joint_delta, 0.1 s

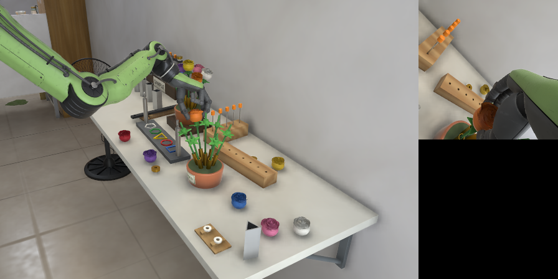R joints 17 41 83 -82 35, 492 -553 1041, -22 -27 -94, 68 -74 5, 34, tips 14 23 124, 23 72 125, 5 72 125, -10 43 56. Torso joints 881. Base. Camera -517 -933 1492, 85 28 -45, 32 -95 2

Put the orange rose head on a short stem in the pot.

R498499492505499485t503520495i499488497m500490497r500500500 B500500500
